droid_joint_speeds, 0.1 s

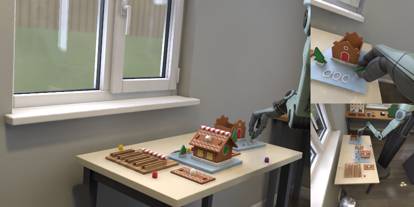R joints 98 18 84 41 -83 -39, 170 -551 56, 29 14 -95, 62 -78 8, 1, tips 19 44 148, 31 63 150, 8 66 149, -13 52 68. Torso joints 688. Base. Camera 524 1464 501, 8 -98 -17, -99 -9 8

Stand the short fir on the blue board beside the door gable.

[0.00, 0.00, -0.01, 0.00, 0.01, -0.01, 1.00, 0.000, 0.000, 0.000, 0.000, 0.000, 0.000, 0.000, 0.000, 0.000, 0.000, 0.000, 0.000, 0.000, 0.000, 0.000, 0.00]
